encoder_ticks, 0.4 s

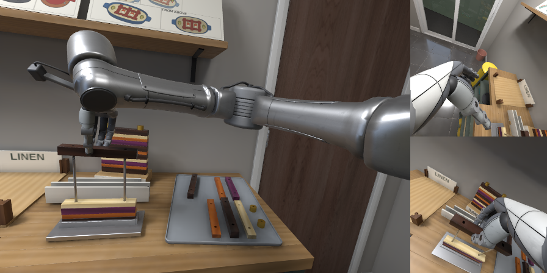R joints 84 38 -67 102 51 -103 112, 718 -62 231, 11 10 -99, 82 -57 4, 19, tips 16 32 134, 25 67 135, 6 68 136, -11 68 132. L joints 93 82 -59 125 -107 88 -23, 575 230 370, 64 -49 -59, -36 -87 33, 104, tips 9 10 133, 25 -112 135, 7 -113 135, -11 -113 131. Torso joints 712. Base. Camera 195 89 386, 66 -72 -21, -72 -69 9
2998,2477,1283,3214,2633,877,3324,19,16,32,134,25,67,135,6,68,136,-11,68,132,3110,2985,1374,3465,826,3050,1788,104,9,10,133,25,-112,135,7,-113,135,-11,-113,131,712,0,0,2048

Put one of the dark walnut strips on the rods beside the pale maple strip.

2991,2472,1278,3213,2625,874,3334,4,15,49,129,24,58,133,6,64,134,-11,66,131,3110,2985,1374,3465,826,3050,1788,104,9,10,133,25,-112,135,7,-113,135,-11,-113,131,712,0,0,2048
